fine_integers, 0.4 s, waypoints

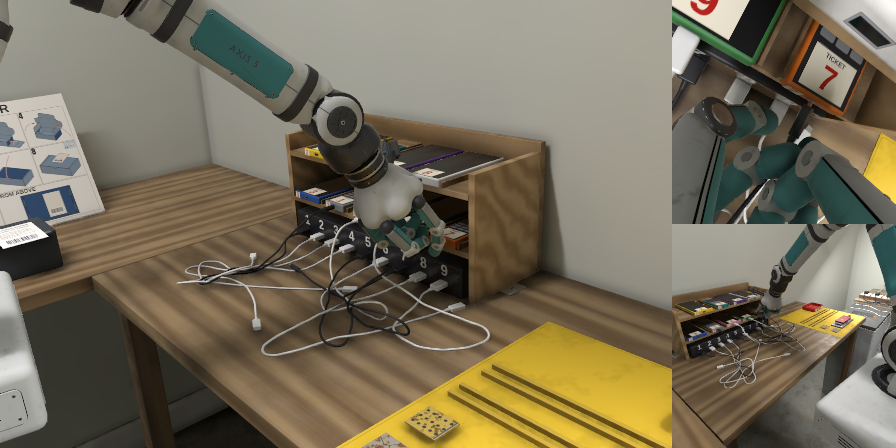R 702 -62 84, 52 -4 -85, -21 -98 -8, 19, tips 0 -21 146, -21 7 90, 11 15 147, 13 3 115, 9 -8 116. Base. Camera 165 -793 459, 45 83 -34, 86 -50 -7
70167,-6157,8400,-29862,3456,-8501,1917,0,-2059,14642,-2125,688,8991,1065,1504,14692,1334,333,11454,874,-752,11578,0,0,0

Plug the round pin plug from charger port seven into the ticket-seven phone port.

70172,-6154,8397,-29859,3456,-8507,1391,0,-1635,14808,-2026,645,9275,922,1211,14701,1242,-121,11024,1102,-343,11137,-4,5,0
